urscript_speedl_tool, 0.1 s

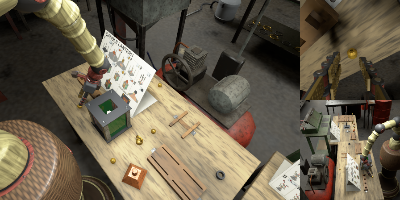R -314 797 604, -47 88 -2, 4 0 -100, 38. Camera 863, 5 79 61, 100 -6 0

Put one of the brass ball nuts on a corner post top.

speedl(in_tool([-0.006, -0.001, 0.000, -0.06, 0.13, 0.03]), a=5)
rq_move(182)
